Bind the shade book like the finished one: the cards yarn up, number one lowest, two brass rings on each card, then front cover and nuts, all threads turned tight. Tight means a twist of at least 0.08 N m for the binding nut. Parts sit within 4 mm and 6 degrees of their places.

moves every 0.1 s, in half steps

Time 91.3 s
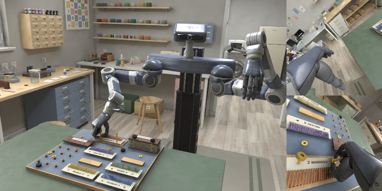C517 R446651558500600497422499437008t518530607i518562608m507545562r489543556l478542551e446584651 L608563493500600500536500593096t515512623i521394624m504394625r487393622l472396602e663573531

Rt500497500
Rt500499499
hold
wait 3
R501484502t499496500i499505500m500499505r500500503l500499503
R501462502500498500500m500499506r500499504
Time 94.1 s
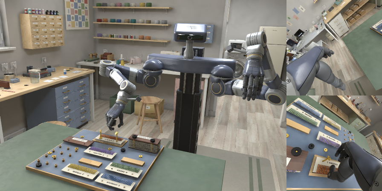C517 R469635553500600500439500421018t517524606i517570608m506544574r490540566l479539559e444570640 L608563493500600500536500593096t515512623i521394624m504394625r487393622l472396602e664573531

hold
hold
R504508502
R507516503
R508516505
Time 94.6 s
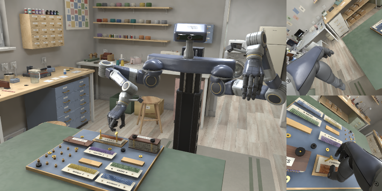C517 R470636553500600500438500422018t517524606i517570608m506544574r490540566l479539559e443571639 L608563493500600500536500593096t515512623i521394624m504394625r487393622l472396602e664573531

R508514505
R508510505
R506506506
R506504506
R505504504
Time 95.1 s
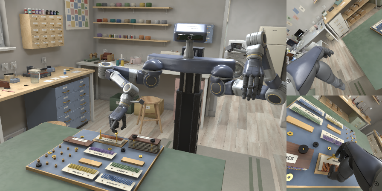C517 R472638554500600500438500422018t517524606i517570608m506544574r490540566l479539559e443573638 L608563493500600500536500593096t515512623i521394624m504394625r487393622l472396602e664573531

R505504504
R505504504
R505502504
R505502504
R504502502
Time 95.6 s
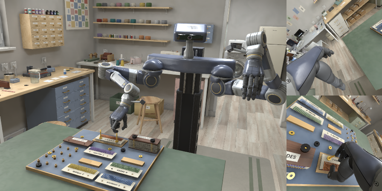C517 R473639554500600500438500422018t517524606i517570608m506544574r490540566l479539559e443573638 L608563493500600500536500593096t515512623i521394624m504394625r487393622l472396602e664573531

R504502502
R504502502
hold
hold
hold
R501490502e501482502
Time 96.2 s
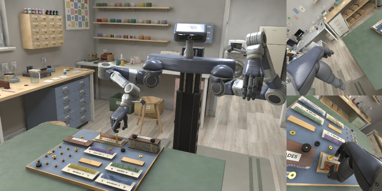C517 R473639554500600500438500422018t517524606i517570608m506544574r490540566l479539559e443573637 L608563493500600500536500593096t515512623i521394624m504394625r487393622l472396602e664573531

R501478502
R499474503
R499478503
R501486502
hold
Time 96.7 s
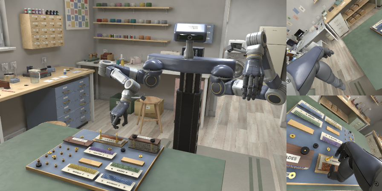C517 R473633554500600500438500422018t517524606i517570608m506544574r490540566l479539559e444569638 L608563493500600500536500593096t515512623i521394624m504394625r487393622l472396602e664573531

hold
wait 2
R499502503
Rt500498504i500503505m500500504
Rt500489513i501514514m500501519
Rt502477517i503526516m499528544
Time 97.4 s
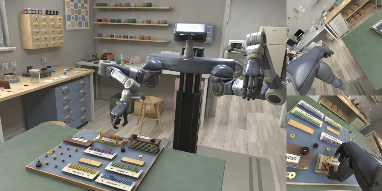C517 R473633554500600500438500422023t517521612i517575615m506543580r490540566l479539559e444569638 L608563493500600500536500593096t515512623i521394624m504394625r487393622l472396602e664573531

Rt501470512i505529510m500554545
R501502502t500474504i506520502m501553529
Rt498485500m502537508
Rt497494499i503503499m501517500
Ri501502500
